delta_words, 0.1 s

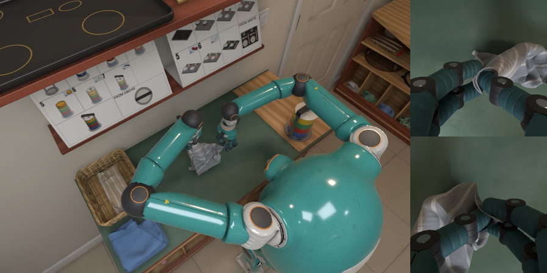R 60 1029 643, -7 100 -4, 79 3 -62, 0, tips 0 2 143, 12 11 143, -12 10 148. L -91 910 577, -12 97 22, 85 -1 53, 0, tips 0 8 146, 12 -5 147, -12 -3 146. Base. Camera 1148, -2 83 56, 100 3 0

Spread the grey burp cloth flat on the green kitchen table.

R right 3 up 22 tipnear 1 cw 8 tipleft 1t500525481i500489494m500471484 L left 1 down 1 tipnear 1 ccw 2t500468479i500525485m500522486 B500500500
